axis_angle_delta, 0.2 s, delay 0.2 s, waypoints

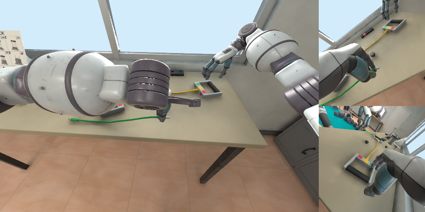R 882 -356 68, -2 12 -99, -24 96 12, 83, tips 21 6 153, 30 110 155, 6 110 155. L 564 -24 82, 1 -1 -100, -99 12 -1, 8, tips 21 -43 153, 29 -71 154, 5 -71 155. Base. Camera 256 -2 442, 71 -2 -71, -3 -100 0

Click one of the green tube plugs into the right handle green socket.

right position: 0.1 0.0 -0.2; rotation: 0.20 0.97 -0.12 0.1; gripper: 8.3; thumb: 0.0 0.0 0.0; index: 0.0 0.0 0.0; middle: 0.0 0.0 0.0
left position: 1.0 -3.1 4.2; rotation: 0.29 0.03 -0.96 0.9; gripper: 0.0; thumb: 0.3 -2.7 -1.1; index: 0.0 1.7 -0.7; middle: 0.1 1.0 -0.4
base: 0.0 0.0 0.1
